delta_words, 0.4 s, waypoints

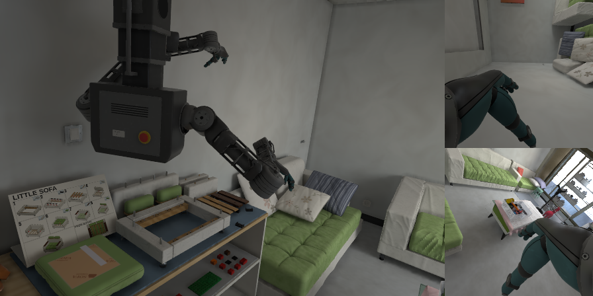R 327 518 1345, 0 100 -1, 99 0 -16, 96, tips 15 -12 123, 24 105 124, 6 106 125, -10 40 66. L -42 -47 1612, -34 54 77, -80 27 -54, 96, tips 15 12 123, 21 -106 124, 4 -106 125, -13 -107 122. Base. Camera 864, 2 25 97, 100 -9 0

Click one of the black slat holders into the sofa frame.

R left 1 tipaway 0t500500500i499500500m500500500r500500500 L right 0 tipnear 1 B557473639
